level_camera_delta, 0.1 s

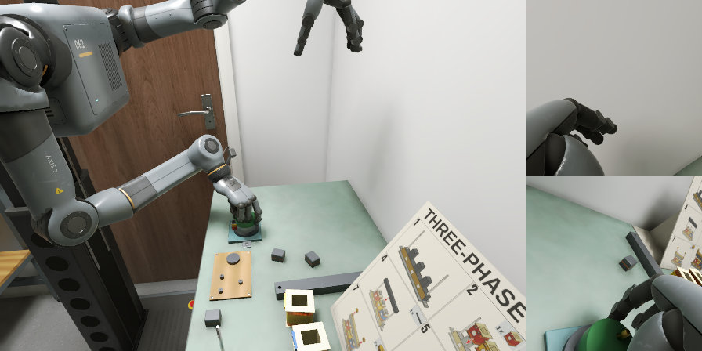R -79 501 646, 2 100 2, 76 0 -65, 34, tips 14 11 123, 26 79 124, 6 45 64, -14 42 57. L 127 64 632, 1 100 -1, -100 1 -8, 96, tips 17 13 122, 29 -106 123, 6 -107 125, -18 -107 121. Camera 550, -3 49 87, 100 6 0

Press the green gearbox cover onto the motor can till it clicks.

R499514498499500501485t505535492i497466490m500500499r500499500 L503501500500500500500
